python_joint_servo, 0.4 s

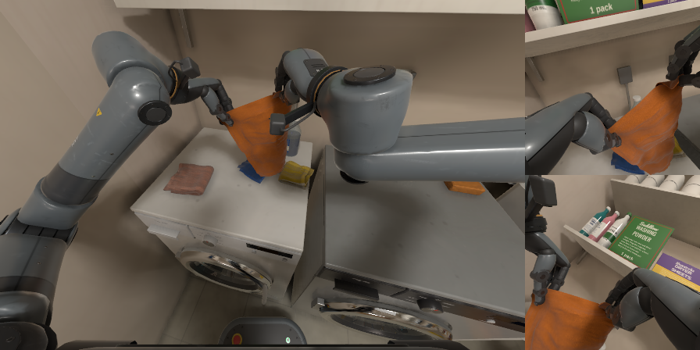R joints -62 133 80 139 24 -59 104, 517 -46 1218, 69 17 -70, 68 15 71, 0, tips 18 45 121, 25 61 125, 6 59 125, -13 53 121. L joints 44 52 -17 130 59 -82 62, 550 84 1144, 11 -46 -88, -97 14 -19, 0, tips 16 -37 125, 24 -52 125, 6 -51 125, -13 -47 121. Torso joints 609. Base. Head 0 46. Camera 131 0 1365, 70 0 -72, 0 -100 0
right.servo_j([-1.088, 2.322, 1.398, 2.426, 0.412, -1.035, 1.817])
right.gripper.move(0.000)
right.move_thumb(0.018, 0.045, 0.121)
right.move_index(0.025, 0.061, 0.125)
right.move_middle(0.006, 0.059, 0.125)
right.move_ring(-0.013, 0.053, 0.121)
left.servo_j([0.775, 0.900, -0.289, 2.264, 1.030, -1.424, 1.089])
left.gripper.move(0.000)
left.move_thumb(0.016, -0.037, 0.125)
left.move_index(0.024, -0.052, 0.125)
left.move_middle(0.006, -0.051, 0.125)
left.move_ring(-0.013, -0.047, 0.121)
torso.move(0.609)
base.move(0.000, 0.000, 0.000)
head.move(-0.001, 0.801)

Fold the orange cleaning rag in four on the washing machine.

right.servo_j([-1.088, 2.324, 1.398, 2.424, 0.411, -1.036, 1.818])
right.gripper.move(0.016)
right.move_thumb(0.016, 0.031, 0.124)
right.move_middle(0.006, 0.061, 0.125)
right.move_ring(-0.014, 0.062, 0.121)
left.servo_j([0.845, 0.970, -0.316, 2.314, 0.939, -1.466, 1.043])
left.move_thumb(0.021, -0.068, 0.111)
left.move_index(0.022, -0.033, 0.116)
left.move_middle(0.006, -0.042, 0.120)
left.move_ring(-0.013, -0.048, 0.121)
base.move(0.000, 0.000, 0.001)
